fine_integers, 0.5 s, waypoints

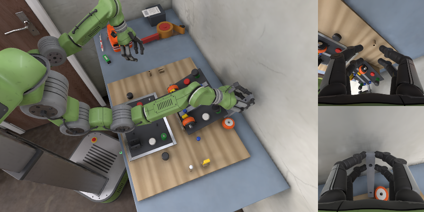R 470 -770 173, 50 -76 -41, -84 -55 1, 15, tips 18 -16 145, 18 15 145, -18 14 145, -18 -17 145. L 526 -203 167, -3 -31 -95, 100 -9 0, 37, tips 18 26 146, 18 -26 147, -18 -26 147, -18 26 147. Base. Camera -25 -656 856, 41 27 -87, 43 -90 -8
47036,-76984,17297,20034,-10730,12894,1488,1849,-1613,14542,1842,1476,14505,-1842,1403,14476,-1842,-1706,14534,52613,-20306,16674,21520,19619,-3420,3658,1848,2630,14634,1842,-2627,14672,-1842,-2637,14662,-1842,2635,14669,0,0,0

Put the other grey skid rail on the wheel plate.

41920,-80367,17331,20037,-10694,12867,26,1836,1397,12772,1842,-2709,11531,-1842,-2643,11795,-1842,2236,12212,52665,-20226,16661,21518,19618,-3417,3731,1848,2790,14653,1842,-2681,14690,-1842,-2710,14666,-1842,2683,14674,-3,2,1
